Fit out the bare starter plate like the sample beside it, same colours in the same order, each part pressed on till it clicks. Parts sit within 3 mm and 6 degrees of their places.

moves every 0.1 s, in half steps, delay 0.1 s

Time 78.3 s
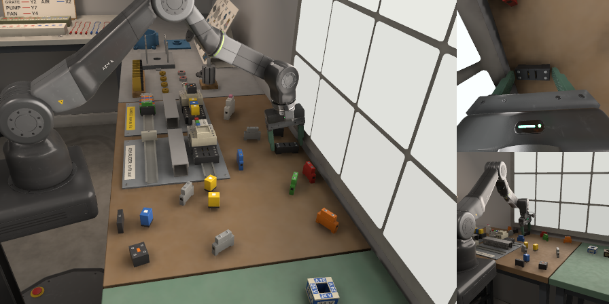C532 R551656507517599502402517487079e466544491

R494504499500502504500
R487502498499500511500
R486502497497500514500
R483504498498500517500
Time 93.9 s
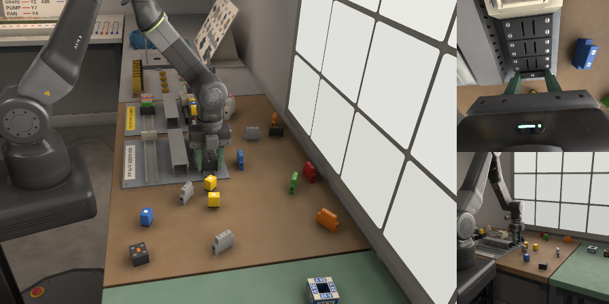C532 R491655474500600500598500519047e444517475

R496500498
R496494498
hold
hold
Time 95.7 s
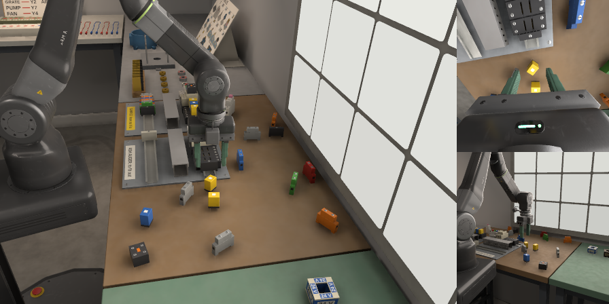C532 R493642455500600500599500510055e436511463

R506522429498512499500
R503516450498508499500
R500508473500504500500
R500502491
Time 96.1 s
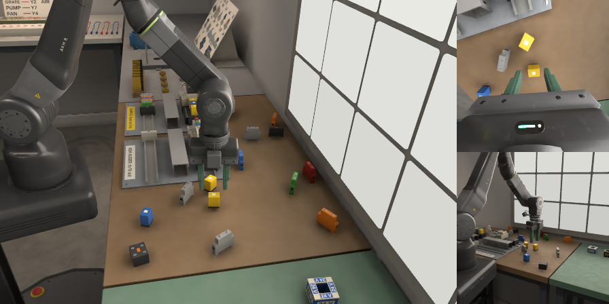C532 R495647440500600500600500502040e442514456

hold
R497498501498500499500
hold
hold
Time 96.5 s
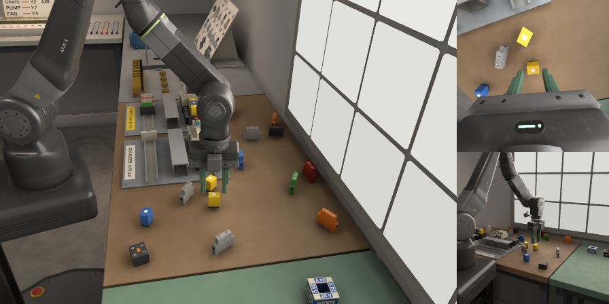C532 R496647438500600500600500502040e443514455

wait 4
R499498502
hold
hold
R497500501
R497502501
R497516501
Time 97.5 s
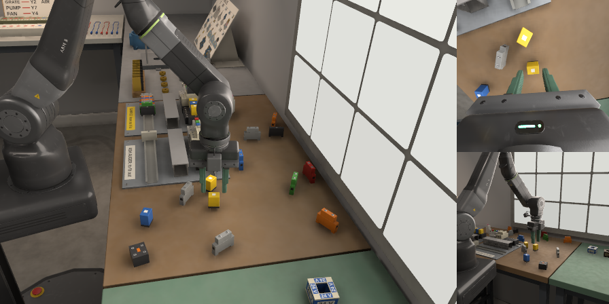C532 R496647438500600500600500502040e443514455

R497532501
R499538502
R499532502
R497522501
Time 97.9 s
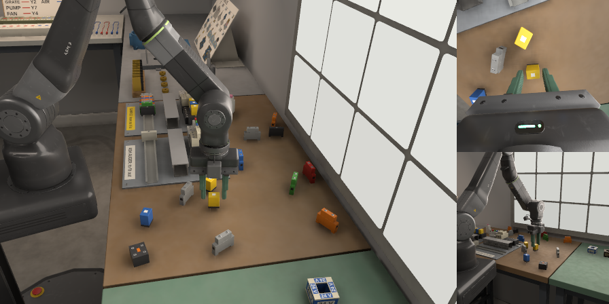C532 R496653439500600500600500502040e447517455

R496512500
hold
hold
R498498499500500500460
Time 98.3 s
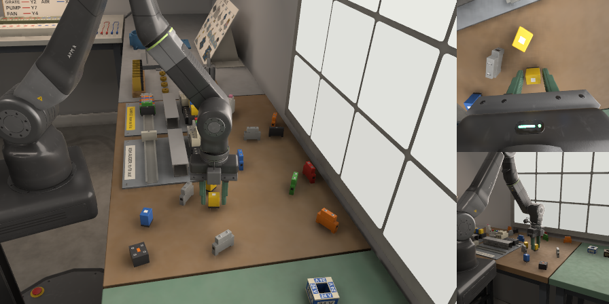C532 R496656439500600500600500502040e449519455

hold
hold
hold
hold
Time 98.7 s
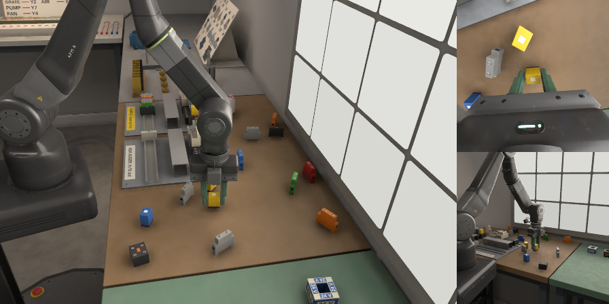C532 R496656438500600500600500502027e450519455

hold
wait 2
R499480502
R497458505
R494434521500498500500
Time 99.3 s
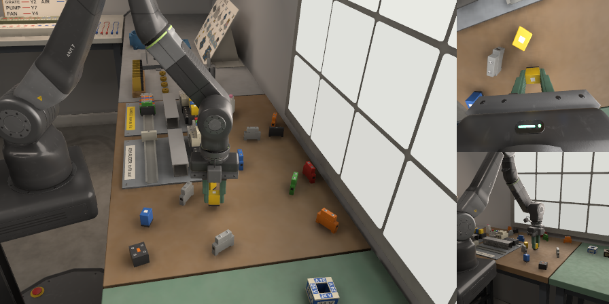C532 R496654439500600500600500502027e448518455

R491422540500496500500
R489434568500494500500
R484456590500492500500
R482478603500490500500
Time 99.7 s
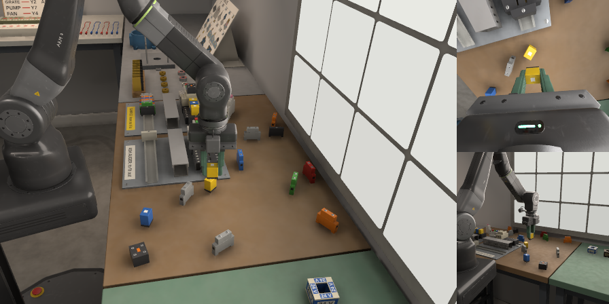C532 R494639450500600500600500505027e436510460

R483494606500490500500
R483504606502490501500
R483512606503490499500
R483520601503490499500
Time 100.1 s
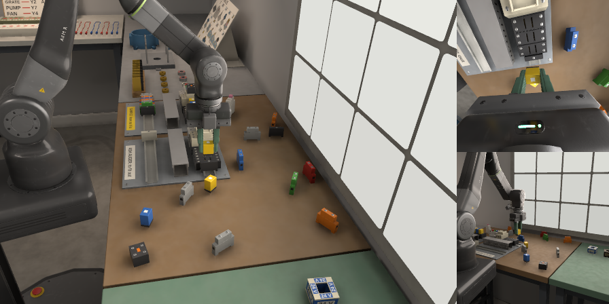C532 R490639474500600499599500513027e431509470

R485524593502490501500
R489526571500492500500
R491522545
R495512520
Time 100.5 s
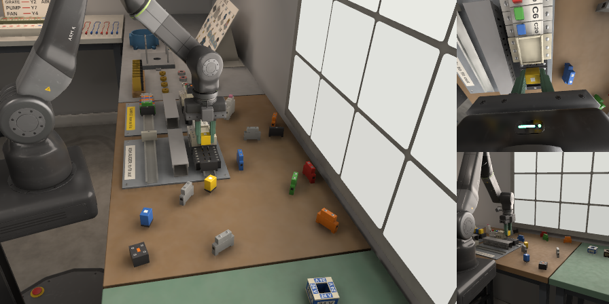C532 R488644492500600499598500519027e432511481

hold
hold
hold
hold
hold
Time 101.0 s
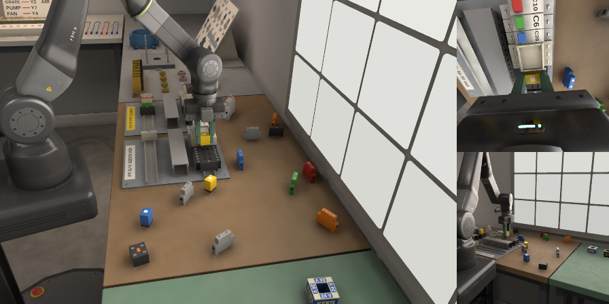C532 R488645493500600500598500519027e433512483

R499498497
hold
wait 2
R497506501
R496514503
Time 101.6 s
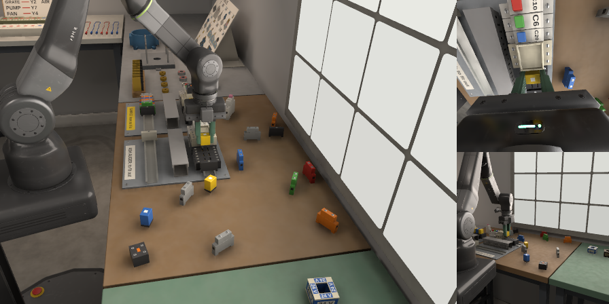C532 R488645493500600500598500519027e433512482

R497516501
R498516499
R498516499
R498522499
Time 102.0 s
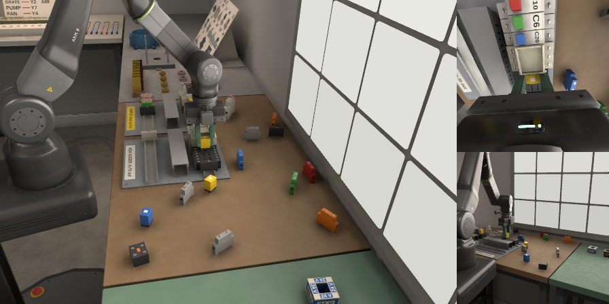C532 R488648493500600500598500519027e435514484

R498528499
R498528499
R498528499
R498526499
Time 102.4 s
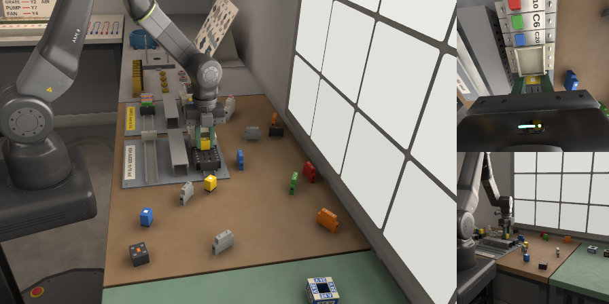C532 R488649493500600500598500519027e436515484

R498518499
R498508499
R498500499
R498494499
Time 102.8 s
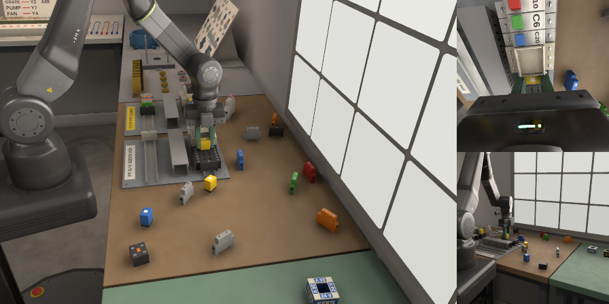C532 R488649493500600500598500519027e436514484

hold
hold
R498494499500498500510
R498494499500498500508
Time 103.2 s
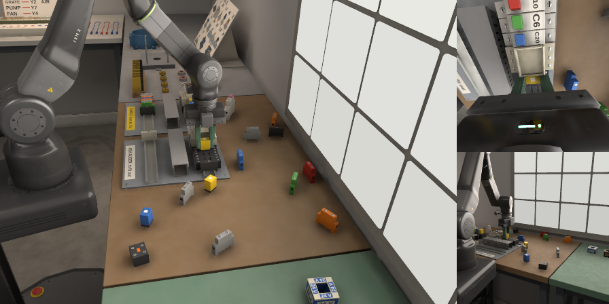C532 R488649493500600500598500520027e436514484

hold
hold
hold
hold
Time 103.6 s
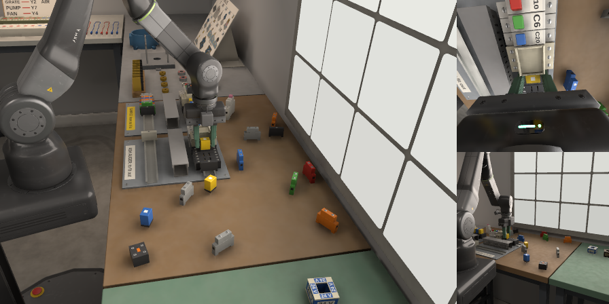C532 R488648493500600500598500520035e435514484

R498488499
R498470499
R496444494501498498500
R492420485500494500500
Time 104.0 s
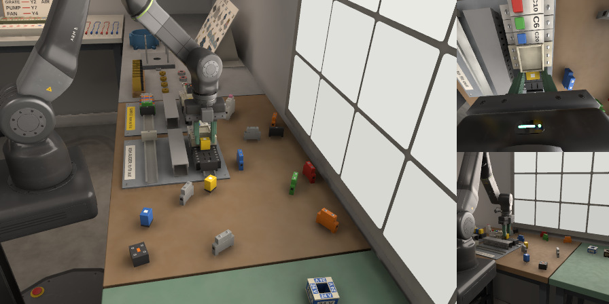C532 R488644493500600500598500520035e433512483

R481424462500482500500
R469454429500466500500
R458484405500456500500
R454504399500454500500
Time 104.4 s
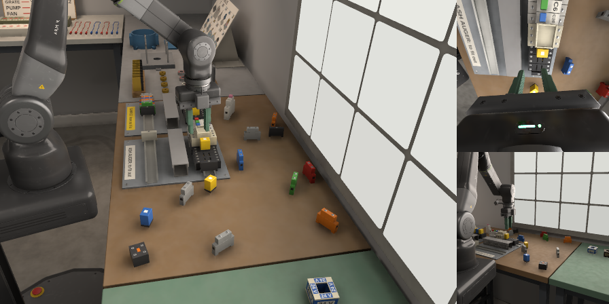C532 R483631482501600500592499539035e421505474

R456514400499454502505
R456520400499452502500
R456524400500452500500
R457526403498454499500
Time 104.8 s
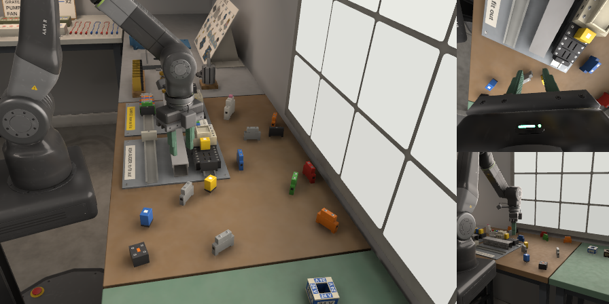C532 R473634459500600501572499569040e417502464

R457528403498454499500
R457530403498452499500
R459532404498454499500
R460534406497456501500
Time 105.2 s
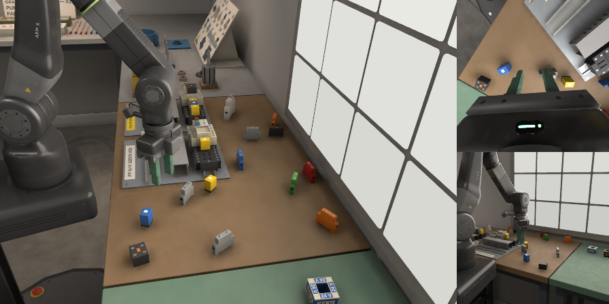C532 R463641438500600501543499590040e418502456

R466530420497462501500
R475522443497472501500
R484514465497482501500
R494506486
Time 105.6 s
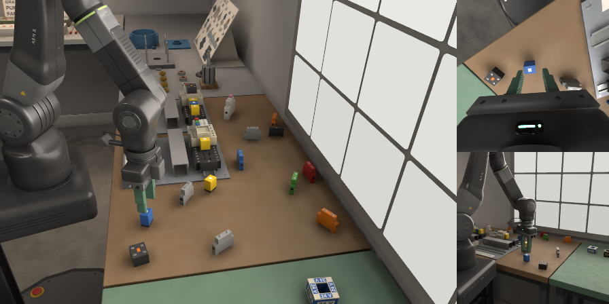C532 R457646422500600501519500598040e423505447

hold
hold
hold
hold
R499500502
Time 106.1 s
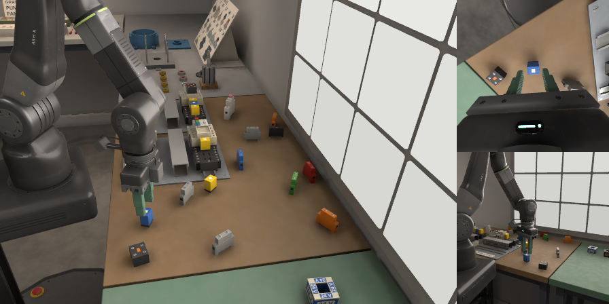C532 R456647421500600500518500598040e424505446

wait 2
R498518504
R498536504
R499538502
R500530500501500498500
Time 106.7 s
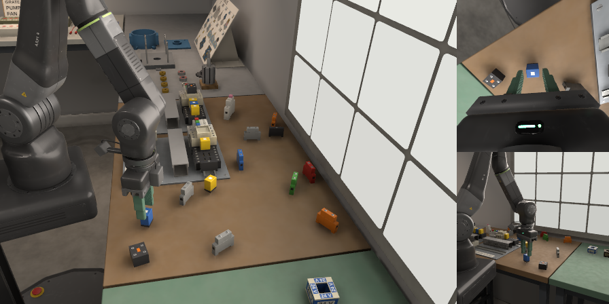C532 R456651422500600500518500598040e429507445

R499520502
R499512502
R497506501
hold
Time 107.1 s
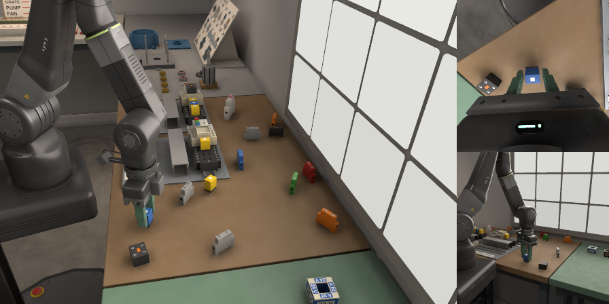C532 R456656422500600500518500598040e435510444

hold
R500498500500500500460
hold
hold
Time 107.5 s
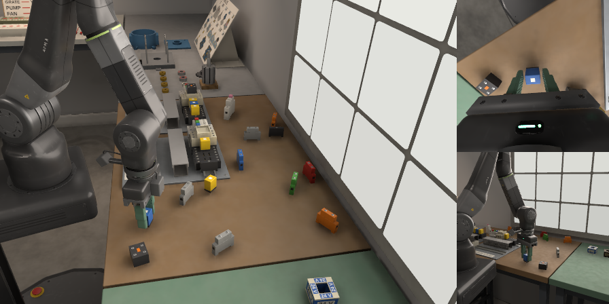C532 R457656422500600500518500598040e435510444

hold
hold
hold
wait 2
R498480504
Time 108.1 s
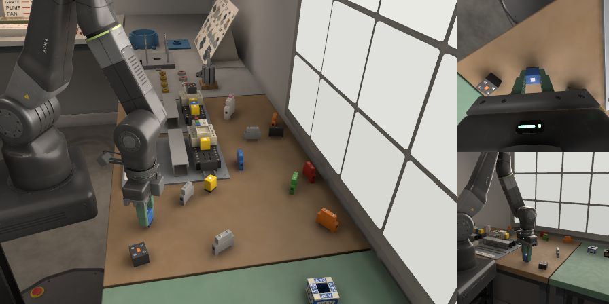C532 R457656422500600500518500598027e435510444

R502460510500504500500
R515450537500520500500
R531452567500536500500
R541460588500544500500
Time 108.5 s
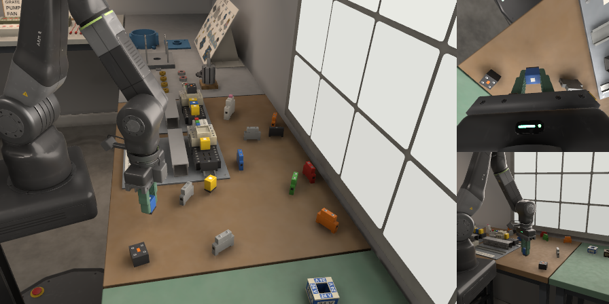C532 R459648427500600500528500596027e427506448

R547468595500548500500
R549474596502550501500
R548478597503550499500
R548482597501552498500
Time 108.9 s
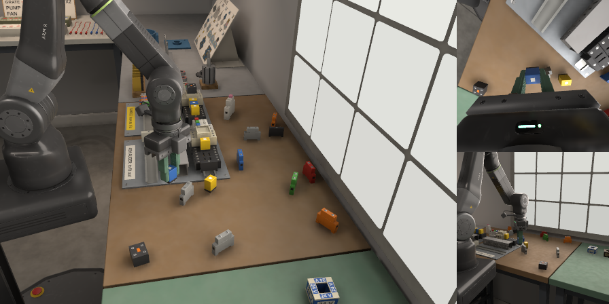C532 R470641448500600500561501579027e422504459

R548486597501552498500
R549492598503552499500
R549498598502552501500
R547508595502550501500
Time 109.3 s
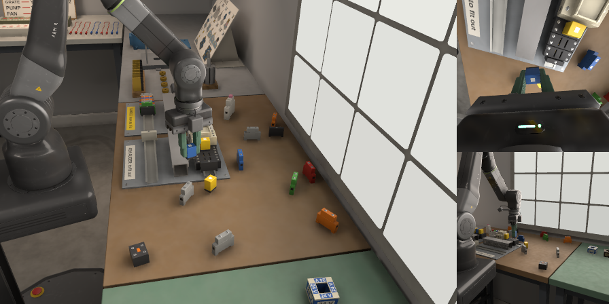C532 R480639469500600500587500549027e424505468

R544518587501546498500
R530528562501534498500
R515532532503518499500
R505520512503508499500
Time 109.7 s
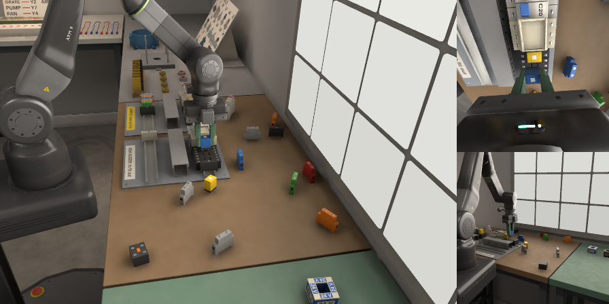C532 R489643486500600499598500522027e432510478

R499506502500502500500
hold
hold
hold
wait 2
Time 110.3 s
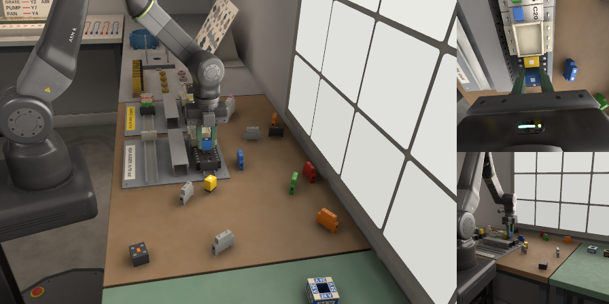C532 R489645487500600500598500520027e434512479

R497498496
hold
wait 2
R499504502
R498512504
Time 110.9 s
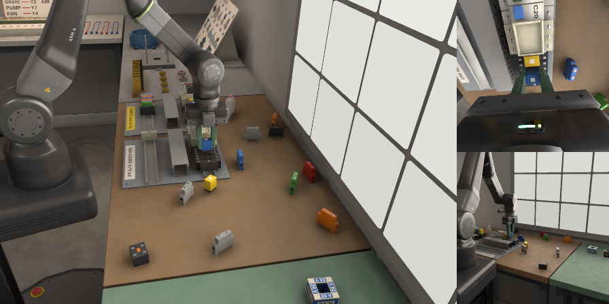C532 R489645486500600500598500520027e434512479

R496516503
R497516501
R498516499
R498522499
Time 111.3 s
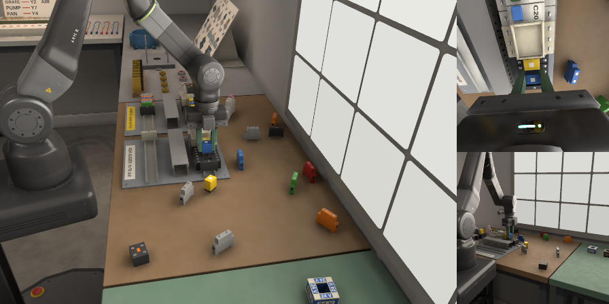C532 R489648487500600500598500520027e436513480

R498528499
R498528499
R498526499
hold
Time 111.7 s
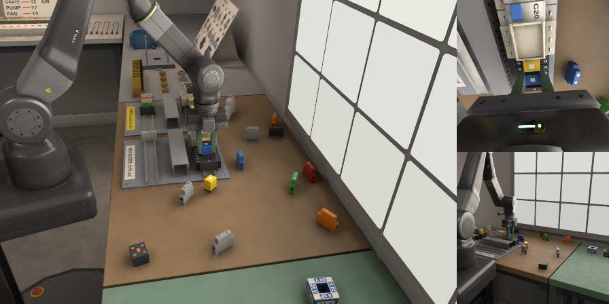C532 R489649487500600500598500520027e437514481

R498516499
R498506499
R498500499
R498494499
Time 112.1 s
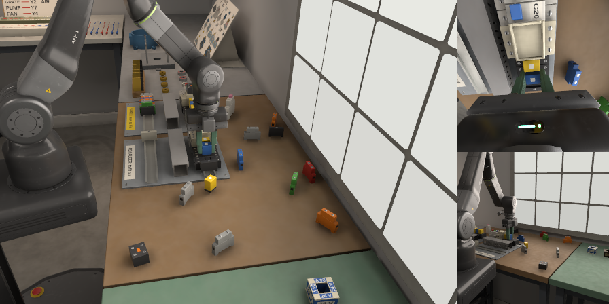C532 R489649487500600500598500520027e437514481

R498492499
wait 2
R498492499500500500510
R498492499500500500508
hold
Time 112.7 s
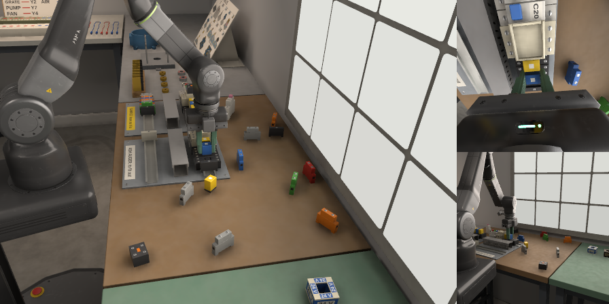C532 R489649487500600500598500520027e437514481

hold
hold
hold
R498492499
